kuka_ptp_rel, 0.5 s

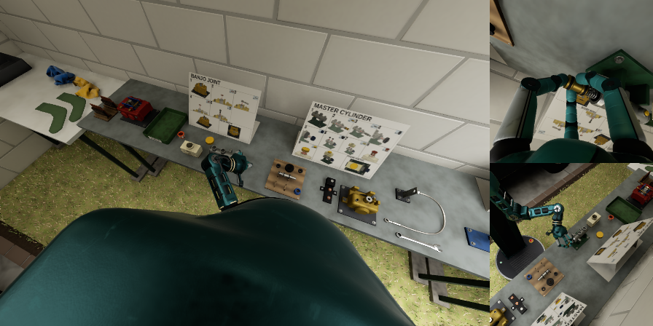R joints -50 10 92 -55 -104 -43, 462 219 74, 64 6 -77, -9 100 1, 16, tips 0 -15 151, 15 9 152, -15 9 152. Torso joints 774. Base. Camera 89 29 801, 44 21 -87, 43 -90 0

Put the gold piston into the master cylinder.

PTP_REL {A1 -1.34, A2 1.57, A3 -2.21, A4 0.03, A5 -0.70, A6 1.31}
GRIP(1.6)
